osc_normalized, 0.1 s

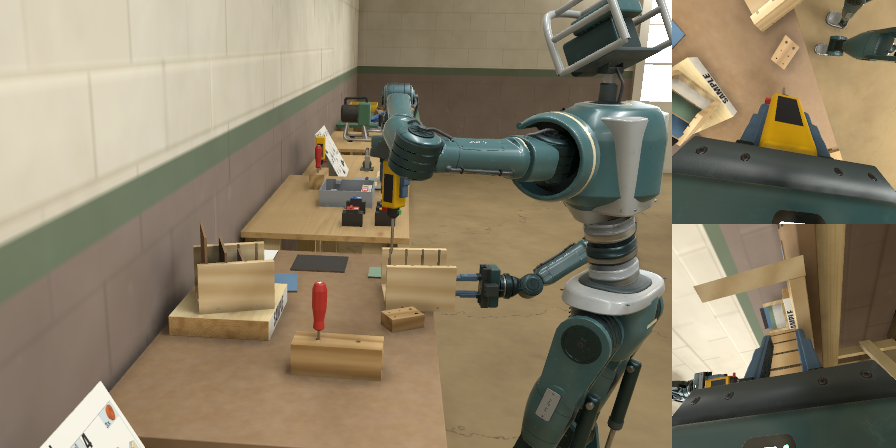R 394 -12 39, 73 68 0, 0 0 -100, 32. L 373 302 355, 0 0 -100, -100 2 0, 42. Base. Camera -550 1544 680, 64 -72 -25, -75 -67 1

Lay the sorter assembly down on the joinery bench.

[0.039, 0.032, 0.001, 0.000, 0.000, 0.000, 0.42, 0.000, 0.000, 0.000, 0.000, 0.000, 0.000, 0.42, 0.000, 0.000, 0.000]
